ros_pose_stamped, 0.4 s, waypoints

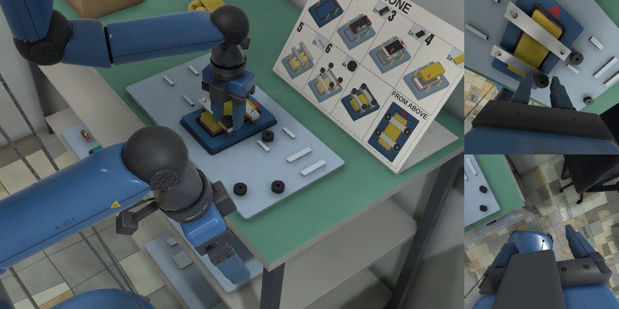R 369 -149 1025, 36 9 -93, 28 -96 2, 94. L 413 261 895, 0 0 -100, 80 -60 0, 38. Base. Camera 324 -647 1723, 8 69 -72, 100 -10 1
right_pose: {position: {x: 0.3688, y: -0.1491, z: 1.0249}, orientation: {x: -0.972, y: -0.138, z: -0.189, w: 0.017}}
right_gripper: {position: 0.0940}
left_pose: {position: {x: 0.4130, y: 0.2606, z: 0.8954}, orientation: {x: 0.894, y: 0.447, z: 0.000, w: 0.000}}
left_gripper: {position: 0.0377}
base: {forward: 0.0000, left: 0.0000, turn_left: 0.000}

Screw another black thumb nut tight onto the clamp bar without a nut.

right_pose: {position: {x: 0.3688, y: -0.1492, z: 1.0249}, orientation: {x: -0.972, y: -0.138, z: -0.189, w: 0.018}}
left_pose: {position: {x: 0.4157, y: 0.2574, z: 0.9236}, orientation: {x: 0.878, y: 0.478, z: 0.010, w: 0.009}}
base: {forward: 0.0000, left: 0.0002, turn_left: 0.000}
